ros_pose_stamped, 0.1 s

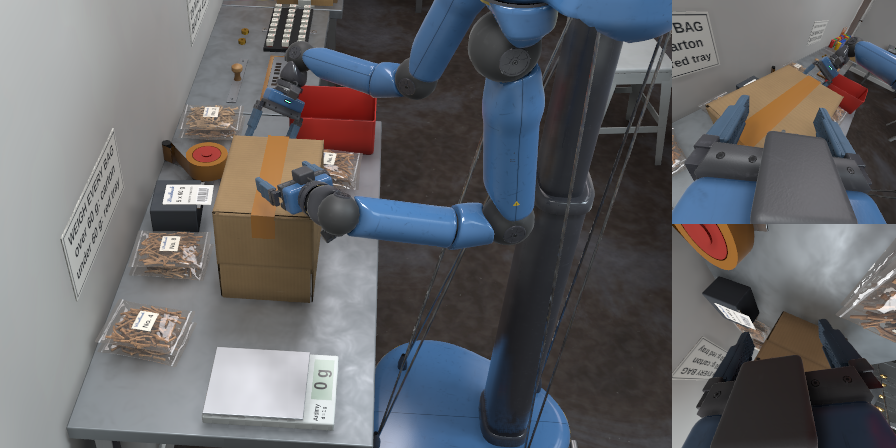R 533 -300 934, 33 55 -77, -84 -21 -51, 94. L 448 83 1112, 53 -81 -27, -83 -55 3, 94. Base. Camera 290 1410 2112, 3 -77 -64, -100 -6 2
right_pose: {position: {x: 0.5328, y: -0.3001, z: 0.9339}, orientation: {x: -0.777, y: 0.529, z: 0.021, w: 0.341}}
right_gripper: {position: 0.0940}
left_pose: {position: {x: 0.4483, y: 0.0830, z: 1.1119}, orientation: {x: 0.706, y: -0.368, z: 0.527, w: 0.298}}
left_gripper: {position: 0.0940}
base: {forward: 0.0000, left: 0.0000, turn_left: 0.000}

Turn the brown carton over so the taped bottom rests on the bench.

right_pose: {position: {x: 0.5227, y: -0.2795, z: 0.9432}, orientation: {x: -0.853, y: 0.360, z: -0.002, w: 0.378}}
left_pose: {position: {x: 0.4572, y: 0.1108, z: 1.1058}, orientation: {x: 0.685, y: -0.403, z: 0.512, w: 0.326}}
base: {forward: 0.0001, left: -0.0001, turn_left: 0.000}
